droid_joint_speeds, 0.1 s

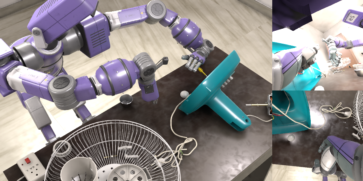R joints 136 -16 -86 61 -77 87 -76, 439 260 88, -61 39 -69, 65 -24 -72, 16, tips 17 25 106, 17 68 107, 6 44 74, -10 40 66. L joints -43 99 40 62 35 97 75, 458 431 83, 25 -89 -38, -44 24 -87, 0, tips 54 -100 78, 23 -46 56, 5 -44 52, -12 -42 47. Torso joints 214. Camera 1203 -369 1143, -55 40 -73, 61 79 -3

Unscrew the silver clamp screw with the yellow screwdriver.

[0.00, 0.01, 0.00, 0.02, 0.00, 0.00, 0.01, 0.84, 0.000, 0.000, 0.000, 0.000, 0.000, 0.000, 0.000, 0.000, 0.000, 0.000, 0.000, 0.000, 0.32, -0.07, -0.03, -0.02, -0.62, -0.08, 0.18, 1.00, 0.000, 0.000, 0.000, 0.000, 0.000, 0.000, 0.000, 0.000, 0.000, 0.000, 0.000, 0.000, 0.000]
